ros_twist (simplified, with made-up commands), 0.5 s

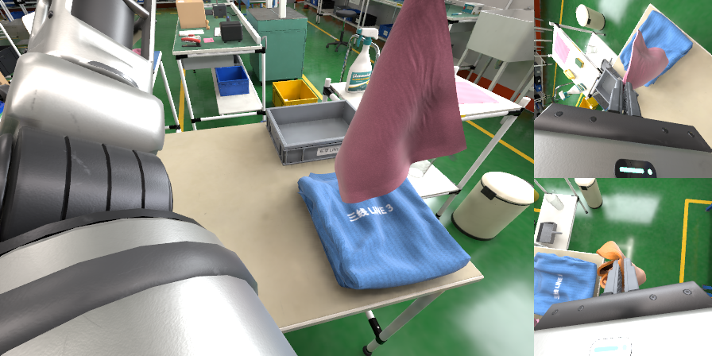R 493 -97 343, 59 -13 -79, -8 -99 10, 6. L 425 240 510, 52 0 -85, -85 0 -52, 4. Base. Head 54 43. Camera 89 68 531, 42 59 -68, 81 -58 0

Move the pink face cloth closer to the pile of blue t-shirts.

right_twist: {linear: {x: 0.001, y: 0.000, z: -0.001}, angular: {x: 0.01, y: -0.01, z: 0.01}}
right_gripper: {position: 0.005}
left_twist: {linear: {x: 0.000, y: 0.001, z: 0.000}, angular: {x: 0.00, y: 0.00, z: 0.00}}
left_gripper: {position: 0.006}
cmd_vel: {linear: {x: 0.038, y: 0.005}, angular: {z: 0.579}}
head: {pan: 0.00, tilt: 0.00}
